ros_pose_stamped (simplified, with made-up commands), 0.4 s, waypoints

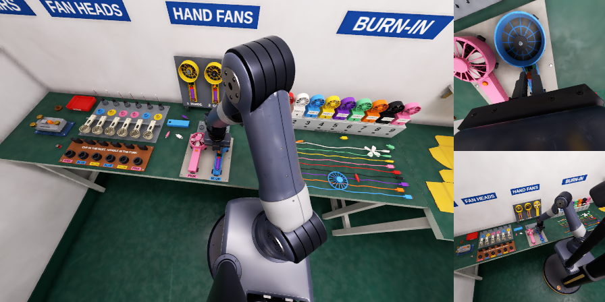R 394 245 56, 0 -1 -100, 0 -100 1, 11. Base. Camera 7 162 743, 49 6 -87, 11 -99 0
pose: {position: {x: 0.3937, y: 0.2454, z: 0.0564}, orientation: {x: 1.000, y: -0.001, z: -0.001, w: 0.003}}
gripper: {position: 0.0110}
base: {forward: 0.0000, left: 0.0000, turn_left: 0.000}

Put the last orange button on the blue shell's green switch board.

pose: {position: {x: 0.3949, y: 0.2446, z: 0.0553}, orientation: {x: 1.000, y: -0.001, z: 0.000, w: 0.001}}
gripper: {position: 0.0089}
base: {forward: 0.0001, left: 0.0000, turn_left: 0.000}
